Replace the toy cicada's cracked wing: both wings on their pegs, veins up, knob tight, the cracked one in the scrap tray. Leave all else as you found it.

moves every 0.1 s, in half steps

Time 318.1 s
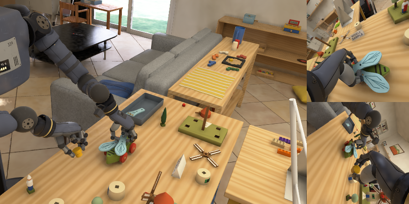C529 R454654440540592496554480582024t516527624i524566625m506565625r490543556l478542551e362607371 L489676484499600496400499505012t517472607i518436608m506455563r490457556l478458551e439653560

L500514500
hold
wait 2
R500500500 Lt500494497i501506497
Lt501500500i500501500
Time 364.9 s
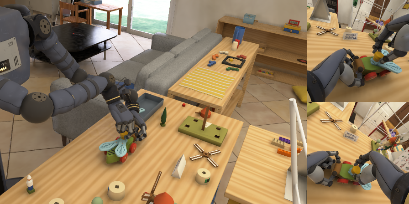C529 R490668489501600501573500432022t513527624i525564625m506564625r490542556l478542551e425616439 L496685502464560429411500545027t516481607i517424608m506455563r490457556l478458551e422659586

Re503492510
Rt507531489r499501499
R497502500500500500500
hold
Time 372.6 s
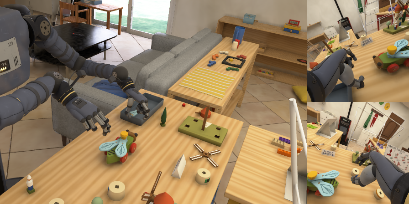C529 R470643457543590502572467439048t515515624i524578626m506578625r490540566l478539560e406603394 L501670524508592462412524540038t515490614i515417615m506457574r490459566l478461559e418649605

L499460532525494474500
L499458532525494474500
L500456533525494474500
L500454533525494474500
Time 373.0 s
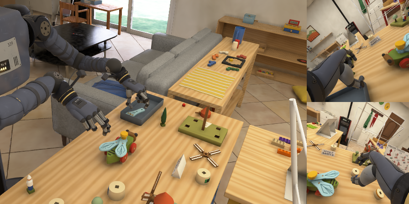C529 R470643457543590502572467439048t515515624i524578626m506578625r490540566l478539560e406603394 L501662531526594478415533541038t515490614i515417615m506457574r490459566l478461559e416647609

L500454530522494474500
L499462524519494479500
L499474517514496485500
L500486510508498493500
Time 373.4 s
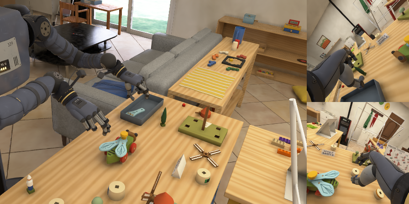C529 R470643457543590502572467439048t515515624i524578626m506578625r490540566l478539560e406603394 L502653537542591493419541543038t515490614i515417615m506457574r490459566l478461559e415645612

hold
hold
hold
hold
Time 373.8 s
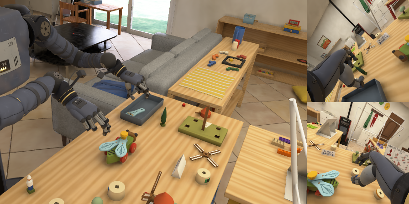C529 R470643457543590502572467439048t515515624i524578626m506578625r490540566l478539560e406603394 L502653538542591493419540543038t515490614i515417615m506457574r490459566l478461559e415644612

hold
hold
hold
hold
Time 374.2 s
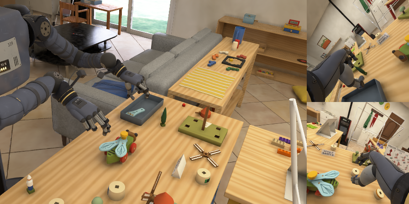C529 R470643457543590502572467439048t515515624i524578626m506578625r490540566l478539560e406603394 L502653538541591493419540543038t515490614i515417615m506457574r490459566l478461559e415645612

done
